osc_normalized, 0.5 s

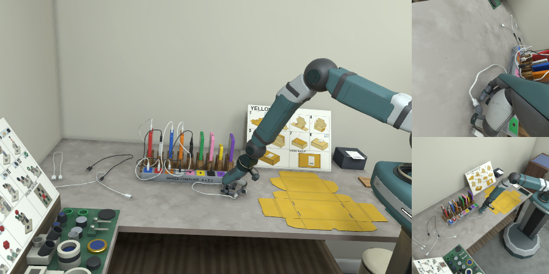R 439 -435 7, -35 -20 -92, 92 -25 -29, 4, tips 17 33 106, 19 61 107, 6 43 74. Base. Camera 695 742 707, -9 -93 -37, -99 6 10

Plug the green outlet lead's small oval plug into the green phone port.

[-0.042, 0.012, -0.031, -0.015, -0.090, -0.138, 0.93, 0.000, 0.000, 0.000, -0.008, -0.002, -0.003, 0.000, 0.000, 0.000, 0.000, 0.000, 0.000]
